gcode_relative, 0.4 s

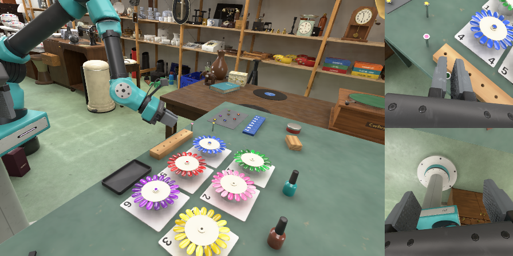R 503 -254 223, 0 0 -100, 0 -100 0, 94. L 729 162 67, 85 17 -50, 19 -98 0, 10. Camera 890 -495 401, -12 88 -47, 98 17 7

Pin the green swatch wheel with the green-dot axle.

T2 G91 G1 X0.0 Y0.3 Z35.9 A0.0 B0.0 C0.0 S0.0
